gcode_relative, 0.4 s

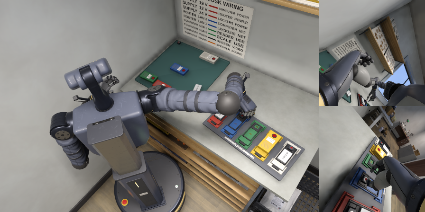R -8 -655 68, -9 15 -99, -86 -51 0, 15, tips 15 26 124, 15 68 126, 6 44 71, -10 40 63, -22 39 57. L 268 -23 282, -52 -77 38, -85 41 -34, 52, tips 15 -14 124, 21 -80 125, 4 -80 125, -12 -81 122, -27 -83 109. Base. Camera -592 -191 1154, 59 -3 -80, -25 -96 -15

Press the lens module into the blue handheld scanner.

T1 G91 G1 X-8.4 Y-2.8 Z-5.9 A-7.1 B-4.2 C0.3 S15.0
T1 M100 (middle) 0.1 -0.2 2.6
T1 M100 (ring) -0.1 0.2 2.3
T1 M100 (little) -0.3 -0.1 1.6
